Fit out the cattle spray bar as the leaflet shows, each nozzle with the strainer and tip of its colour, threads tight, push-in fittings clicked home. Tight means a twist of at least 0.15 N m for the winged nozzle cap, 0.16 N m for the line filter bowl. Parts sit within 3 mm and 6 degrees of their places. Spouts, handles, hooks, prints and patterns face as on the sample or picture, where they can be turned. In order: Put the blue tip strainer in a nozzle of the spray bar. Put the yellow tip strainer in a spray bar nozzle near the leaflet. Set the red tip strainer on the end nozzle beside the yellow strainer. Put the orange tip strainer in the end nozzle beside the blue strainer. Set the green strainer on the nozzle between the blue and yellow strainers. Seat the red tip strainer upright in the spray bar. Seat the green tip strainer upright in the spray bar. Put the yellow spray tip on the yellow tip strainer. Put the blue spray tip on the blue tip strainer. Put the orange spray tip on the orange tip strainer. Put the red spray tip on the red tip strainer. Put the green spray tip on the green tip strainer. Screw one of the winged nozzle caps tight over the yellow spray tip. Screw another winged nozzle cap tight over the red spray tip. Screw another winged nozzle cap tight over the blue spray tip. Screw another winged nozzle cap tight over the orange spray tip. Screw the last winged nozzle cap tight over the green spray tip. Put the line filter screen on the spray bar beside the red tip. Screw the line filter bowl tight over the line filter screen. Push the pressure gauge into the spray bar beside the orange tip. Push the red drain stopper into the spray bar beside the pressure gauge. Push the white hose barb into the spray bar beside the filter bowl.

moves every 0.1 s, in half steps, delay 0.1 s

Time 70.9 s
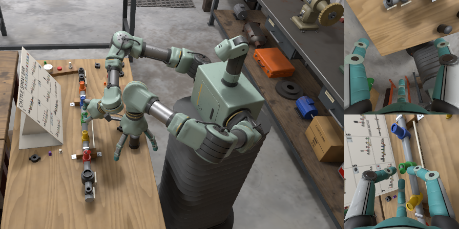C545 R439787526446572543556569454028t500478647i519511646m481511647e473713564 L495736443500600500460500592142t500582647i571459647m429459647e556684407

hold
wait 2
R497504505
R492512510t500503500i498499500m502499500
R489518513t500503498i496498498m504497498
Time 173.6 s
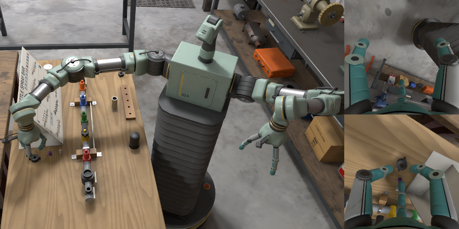C545 R388804478500600500485500599044t500470646i526515647m474515647e424734538 L616736445500600500404500529142t500582647i571459647m429459647e676693479

R502522502498490500500
R502508502
hold
hold
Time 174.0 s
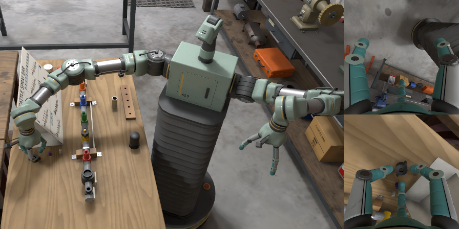C545 R388809478500600500478500598044t500470646i526515647m474515647e425737538 L616736445500600500404500530142t500582647i571459647m429459647e676693479

hold
hold
hold
R504496501
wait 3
R504508501
R504520499502500502500t500503501i498499500m502499500
R504530499t500502500i496498499m504498499
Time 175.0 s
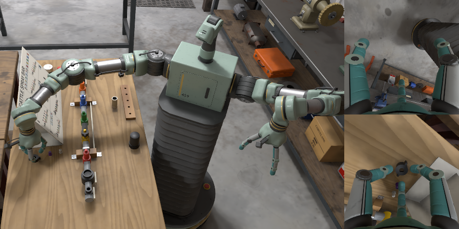C545 R388809478500600500479500598044t500470646i526515647m474515647e425737538 L616736445500600500404500529142t500582647i571459647m429459647e676693479

R502528500t500502500i498499500m502499500
R502518502t500503499i495497499m505497499
Rt500501500i501500500m499500500
R503498503i501501500
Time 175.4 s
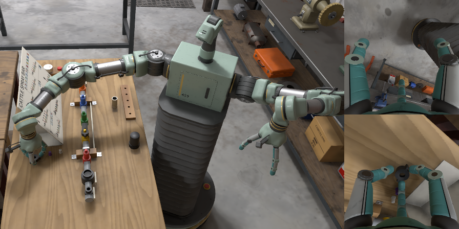C545 R388815478500600501479499598038t500472646i523513646m477514646e425740536 L616736444500600500404500529142t500582647i571459647m429459647e676693479

Rt500503501i497499501m502498501
Rt500504500i496498500
Rt500505500m504498500
Rt500505500i495497500m505497500
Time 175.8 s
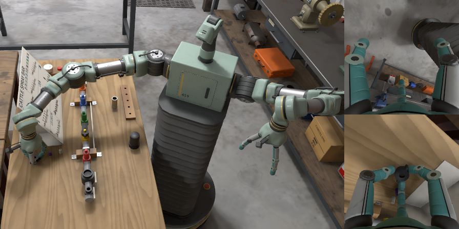C545 R389815478500600501479499598033t500475647i521512647m478512647e425740536 L616736445500600500404500530142t500582647i571459647m429459647e676693479

Rt500501499i498499499m502499499
Rt500504498i493496497m507496497
Rt500508496i488493494m512493494
Rt500511496i486492493m515492493
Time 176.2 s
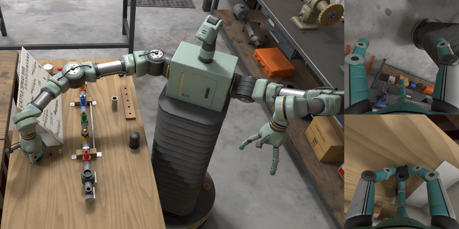C545 R389815478500600501479499598030t500477646i520511647m480511647e425740536 L616736445500600500404500529142t500582647i571459647m429459647e676693479

R502494502
R502480502t500510496m513493494
R504460501498498500500
R511428502498496500500m513492494
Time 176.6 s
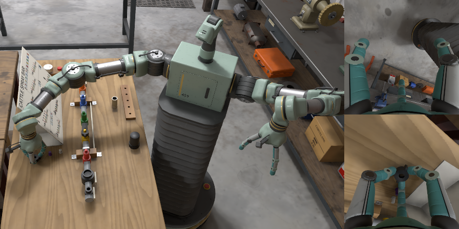C545 R389814478500600501479499598028t500478646i519511646m481511646e425740536 L616736445500600500404500529142t500582647i571459647m429459647e676693479

R519402502500494500500
R537388500500494500500
R555388500500494500500
R578400499500492500500
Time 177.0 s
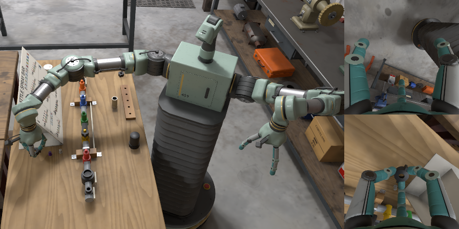C545 R391800478500600500476500597028t500478646i519511646m481511646e424732540 L616736445500600500404500529142t500582647i571459647m429459647e676693479

R594416497502492500500
R608436496502492500500
R616452497502492498500
R622466495500492498500
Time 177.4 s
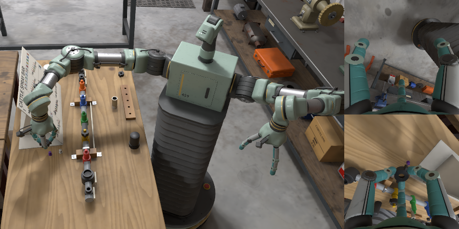C545 R406785477499600500471499596028t500478646i519511646m481511646e423725546 L616736445500600500404500529142t500582647i571459647m429459647e676693479

R624478497500494498500
R626486494500494500500
R624494495500492500500
R614504497
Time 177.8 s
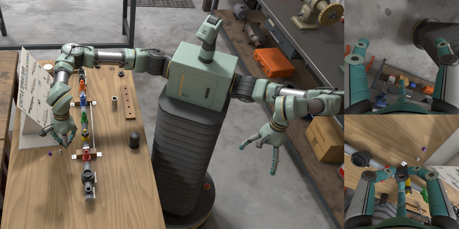C545 R428780476499600500467500595028t500478646i519511646m481511646e423723546 L616736445500600500404500529142t500582647i571459647m429459647e676693479

R596512497500494498500
R564520500502496498500
R531522499
R509516502
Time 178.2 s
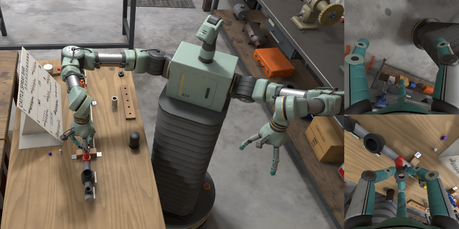C545 R445782475499600500464499593028t500478646i519511646m481511646e424724542 L616736444500600500404500529142t500582647i571459647m429459647e676693479

hold
hold
hold
R500498502
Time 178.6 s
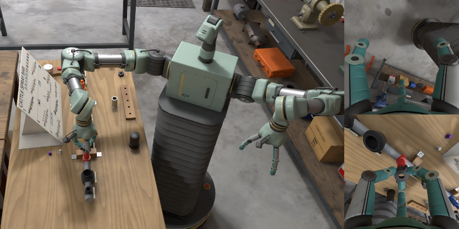C545 R446785475500600501463499593028t500478646i519511646m481511646e424725542 L616736445500600500404500530142t500582647i571459647m429459647e676693479

hold
R498500502
hold
R498498502
Ri486494494m513492494
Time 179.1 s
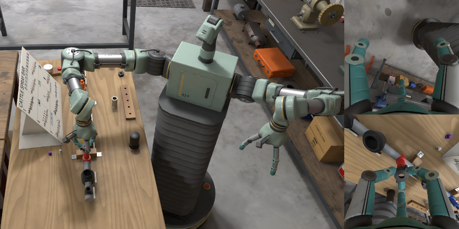C545 R446785475500600501463499593028t500478646i519511646m481511646e424725542 L616736445500600500404500529142t500582647i571459647m429459647e676693479

hold
hold
R500508500t500515494i481490490m519488490
R500518500t500516492i480489488m521488488
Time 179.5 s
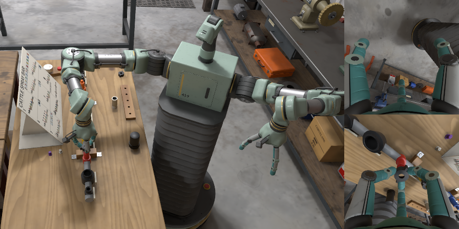C545 R446785475500600501463499593028t500478646i518511646m481510646e424725542 L616736445500600500404500529142t500582647i571459647m429459647e676693479

R502530500
R502534502
R502532502i480489489
R500528502
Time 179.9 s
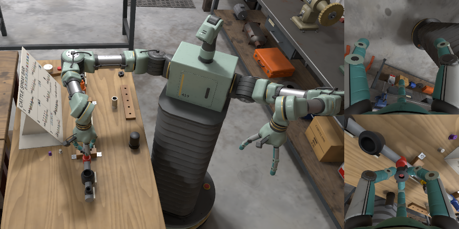C545 R446790475500600501463499593027t500479646i518511646m481510646e424727541 L616736445500600500404500529142t500582647i571459647m429459647e676693479

R500518502
hold
hold
hold
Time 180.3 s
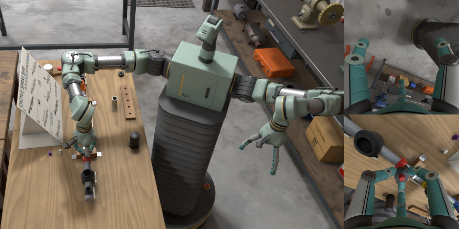C545 R446793475500600501463499593027t500479645i518511646m481510646e424729541 L616736445500600500404500529142t500582647i571459647m429459647e676693479

hold
R500500502500544500500
R500500502500590500500
R500500502498626500500
R500500502500636502500
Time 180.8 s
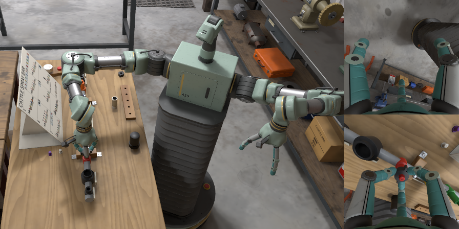C545 R446793475500600501484499599027t500479645i518511646m481511646e424730541 L616736445500600500404500529142t500582647i571459647m429459647e676693479

R500500502500638502500e501512496
R500500502500636500500
R500498502500636500500
R500498502500636500500
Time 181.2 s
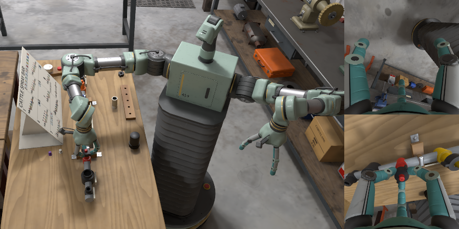C545 R446794475500600501562499579027t500479645i518511646m481511646e424733541 L616736445500600500404500529142t500582647i571459647m429459647e676693479

R500498502500636502500
R500498502500630502500
R500496502500602502500
R500496502500568500500t500515493i478491488m518485488
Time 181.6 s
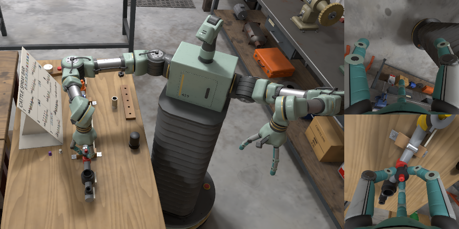C545 R446794475500600500600500509027t500479645i519509646m483512646e423736542 L616736445500600500404500529142t500582647i571459647m429459647e676693479

R499496504500536500500i476494488m515481489
Ri474497488m512479490
hold
Ri474498488m511476490
